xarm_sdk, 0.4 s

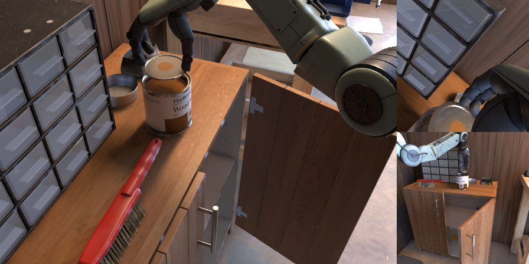R 368 616 967, 0 0 -100, -10 100 0, 78, tips 19 9 149, 27 104 150, 5 108 150, -16 100 145. Camera -252 304 1398, 69 26 -68, 36 -93 1
arm.set_servo_cartesian([367.5, 616.4, 967.2, 179.8, 0.1, -174.3])
arm.set_gripper_position(573)
arm.move_thumb(19.2, 9.1, 149.1)
arm.move_index(27.4, 103.6, 150.2)
arm.move_middle(5.3, 108.2, 150.0)
arm.move_ring(-16.0, 99.5, 145.4)

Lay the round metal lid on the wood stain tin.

arm.set_servo_cartesian([364.1, 614.3, 957.6, 180.0, -0.1, -174.3])
arm.set_gripper_position(464)
arm.move_thumb(22.1, 45.2, 143.1)
arm.move_index(27.0, 83.0, 148.7)
arm.move_middle(5.5, 94.2, 148.1)
arm.move_ring(-16.0, 100.2, 145.4)
